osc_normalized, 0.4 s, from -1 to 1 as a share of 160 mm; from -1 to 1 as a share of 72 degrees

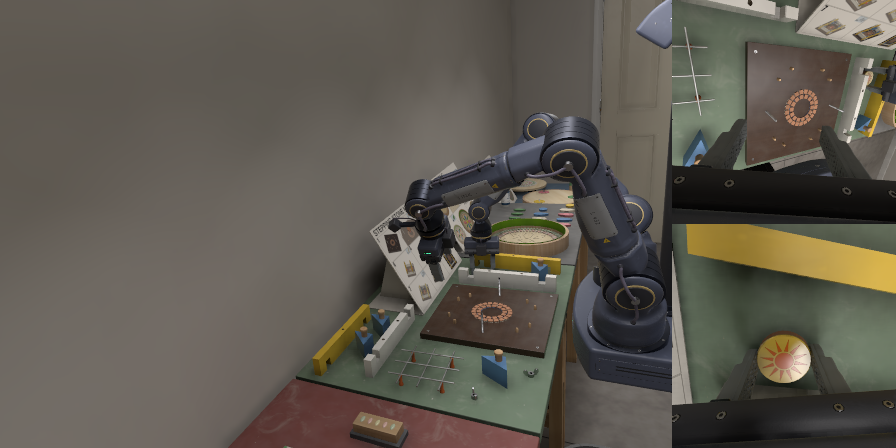R 478 -268 838, 0 0 -100, -98 -19 0, 52. L 463 192 1069, 0 -47 -88, 0 -88 47, 76. Base. Camera 100 1275 1564, 49 -82 -30, -87 -48 -13

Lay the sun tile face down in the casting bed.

[-0.023, 0.086, 0.443, 0.063, 0.000, -0.007, 0.23, 0.000, 0.000, 0.000, 0.000, 0.000, 0.000, -0.38, 0.000, 0.000, 0.000]
